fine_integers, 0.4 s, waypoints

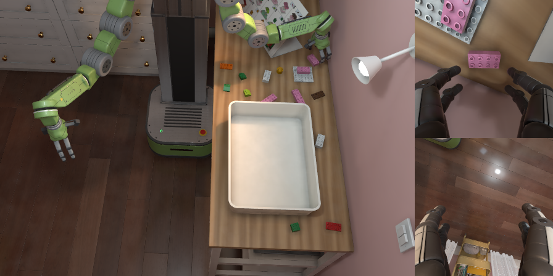R 587 -436 158, 0 0 -100, 94 35 0, 126, tips 18 -74 147, 18 74 147, -18 74 147, -18 -74 147. L -30 702 57, -10 19 -98, -88 -48 0, 79, tips 18 48 147, 18 -47 147, -18 -47 147, -18 48 147. Base. Camera 1351 134 1648, -48 1 -88, -3 100 3
58707,-43573,15801,17921,25789,21,12610,1842,-7388,14666,1842,7368,14672,-1842,7367,14672,-1843,-7371,14671,-2981,70181,5743,-25980,15424,2802,7920,1803,4774,14675,1842,-4746,14666,-1842,-4733,14673,-1842,4750,14659,0,0,0

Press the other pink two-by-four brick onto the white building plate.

58692,-43565,15810,17925,25795,39,12610,1842,-7381,14669,1842,7362,14675,-1842,7362,14675,-1842,-7362,14674,-2889,70091,4425,-26004,15406,2803,7772,1803,4664,14675,1842,-4582,14666,-1842,-4567,14674,-1842,4584,14660,-16,-1,0
